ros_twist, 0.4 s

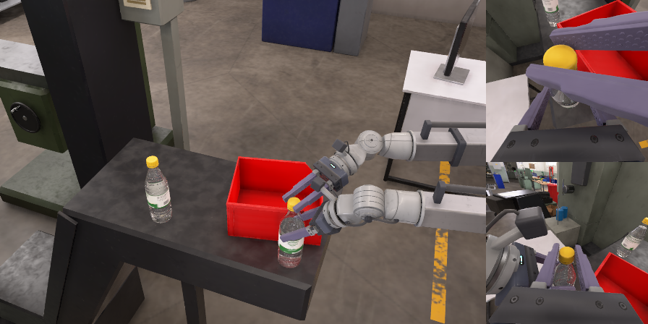R 775 -372 217, 93 14 -33, 15 -99 0, 31. L 769 -373 124, 40 -57 -72, -82 -58 0, 64. Camera 1179 262 936, -31 -72 -63, -92 40 0

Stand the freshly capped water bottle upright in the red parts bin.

right_twist: {linear: {x: -0.001, y: 0.000, z: -0.001}, angular: {x: 0.00, y: 0.00, z: -0.10}}
right_gripper: {position: 0.026}
left_twist: {linear: {x: 0.001, y: 0.001, z: 0.000}, angular: {x: -0.01, y: 0.00, z: 0.07}}
left_gripper: {position: 0.054}
